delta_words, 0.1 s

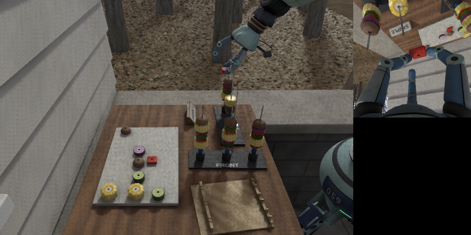R 168 390 891, -54 84 3, -67 -41 -62, 42, tips 0 -9 147, 35 21 147, -33 19 147. Base. Camera 656, -1 57 82, 100 1 0

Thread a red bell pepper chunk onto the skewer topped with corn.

R right 26 up 6 away 12 tipright 1 close 15t500501500i496498499m500500500 B500500500
